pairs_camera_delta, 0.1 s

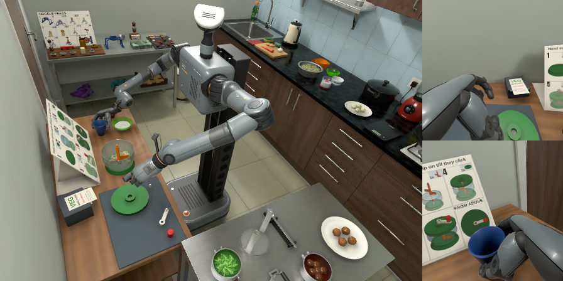R -649 -76 1554, -17 98 -14, -98 -17 2, 54, tips 17 10 124, 27 81 125, 6 79 125, -14 43 56. L -309 151 1087, -48 42 77, 62 -47 64, 21, tips 17 -20 107, 26 -72 109, 6 -44 75, -13 -40 66. Base. Camera 1892, 12 -74 -66

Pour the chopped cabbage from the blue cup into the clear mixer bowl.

R: position x=+0 y=+0 z=+0 grip=+1 thumb thumb_x=+0 thumb_y=-1 thumb_z=+0 index index_x=+0 index_y=+1 index_z=+0 middle middle_x=+0 middle_y=+1 middle_z=+0 ring ring_x=+0 ring_y=+0 ring_z=+0 | L: position x=+0 y=+0 z=+0 thumb thumb_x=+0 thumb_y=-1 thumb_z=+1 index index_x=+0 index_y=+0 index_z=+0 middle middle_x=+0 middle_y=+0 middle_z=+0 ring ring_x=+0 ring_y=+0 ring_z=+0 | base forward=+0 left=+0 turn_left=+0.0
